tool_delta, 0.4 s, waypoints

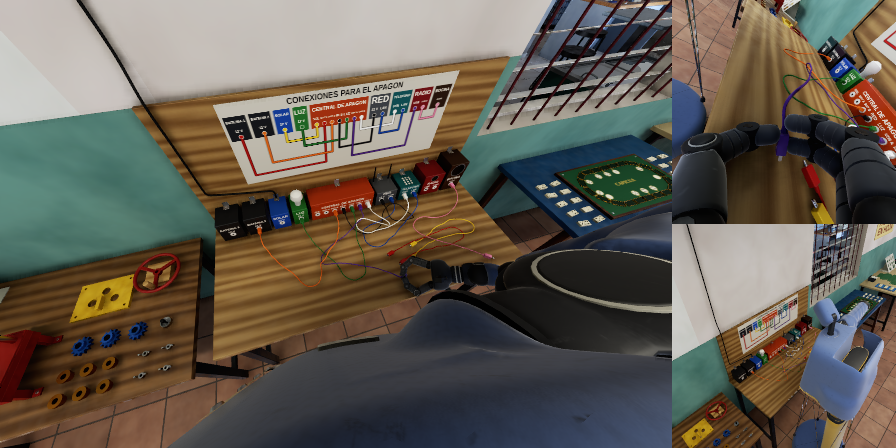R 255 837 352, -88 45 17, -10 -51 85, 4, tips 0 -16 158, 15 10 160, -15 13 160. Base. Head -20 54. Camera 878, 0 81 58, 100 1 0

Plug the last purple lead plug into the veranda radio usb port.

R496496499491504505496t500510495i500492496m500491495 B500500500
